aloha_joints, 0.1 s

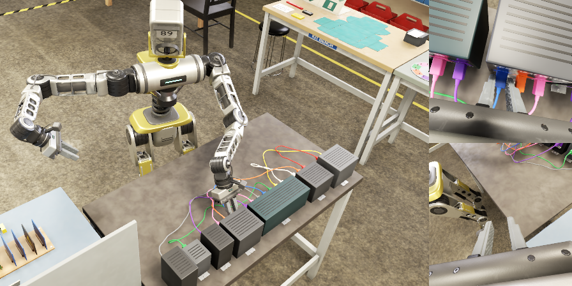R joints 89 107 -85 92 136 -97 -90, 277 -459 229, 12 70 -70, 99 -17 0, 26. L joints 66 -2 -62 50 28 -80 60, 636 36 61, 46 13 -88, 26 -97 -1, 19. Torso joints 445. Base. Camera 1483 -566 1289, -66 38 -65, 44 89 8
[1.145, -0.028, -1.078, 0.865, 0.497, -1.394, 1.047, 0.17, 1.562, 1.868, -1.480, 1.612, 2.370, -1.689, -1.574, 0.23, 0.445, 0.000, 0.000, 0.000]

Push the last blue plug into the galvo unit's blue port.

[1.140, -0.006, -1.107, 0.905, 0.494, -1.381, 1.076, 0.00, 1.561, 1.866, -1.483, 1.611, 2.370, -1.687, -1.576, 0.23, 0.446, 0.001, 0.000, 0.000]
